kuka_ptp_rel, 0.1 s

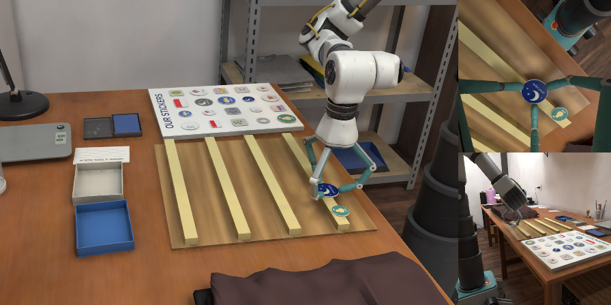R joints 33 24 -78 121 37 -102 -16, 341 14 2, 0 0 -100, -20 98 0, 48, tips 0 -30 167, 26 15 167, -26 15 167. Torso joints 411. Base. Camera 820 834 636, -26 -83 -50, -96 27 6

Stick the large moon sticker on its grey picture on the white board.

GRIP(43.8)
SET_thumb({thumb_x 0.0, thumb_y 2.1, thumb_z -1.2})
SET_index({index_x -1.3, index_y -1.8, index_z -1.3})
SET_middle({middle_x 3.2, middle_y -1.3, middle_z -1.0})
